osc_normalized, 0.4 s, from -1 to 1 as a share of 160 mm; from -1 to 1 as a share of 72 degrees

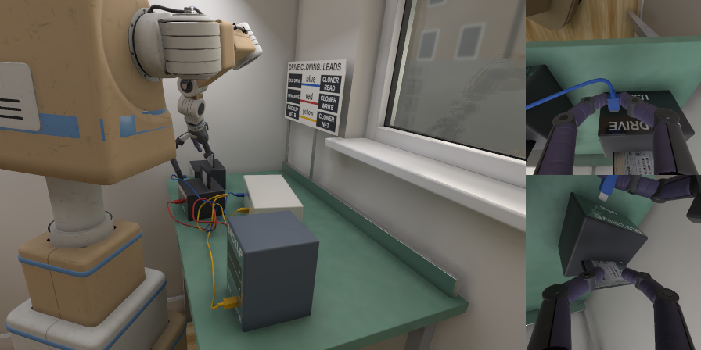R 521 -45 153, 59 16 -79, 36 82 44, 21, tips 0 -19 146, 0 18 146. L 463 20 67, 20 -27 -94, 80 60 0, 9, tips 0 13 145, 0 -13 146. Base. Camera -467 -547 446, 91 24 -33, 27 -96 4

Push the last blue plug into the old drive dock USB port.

[0.096, 0.123, -0.111, -0.006, -0.001, -0.007, 0.67, 0.000, 0.000, 0.000, 0.000, 0.000, 0.000, 0.160, 0.122, -0.082, 0.004, -0.002, 0.000, 1.00, 0.000, 0.000, 0.000, 0.000, 0.006, -0.008, 0.000, 0.000, 0.000]
